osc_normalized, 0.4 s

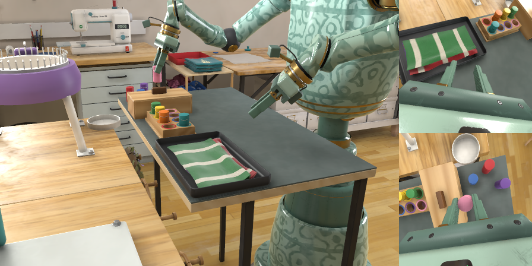R 526 -320 134, 38 0 -93, 0 -100 0, 29. L 407 192 123, 58 -40 -71, -57 -82 -1, 39. Base. Camera 884 1049 427, -33 -87 -35, -94 35 1

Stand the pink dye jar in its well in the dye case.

[-0.022, 0.297, 0.082, -0.004, 0.002, -0.001, 0.54, 0.000, 0.000, 0.000, 0.000, 0.000, 0.000, 0.30, 0.000, 0.000, 0.000]
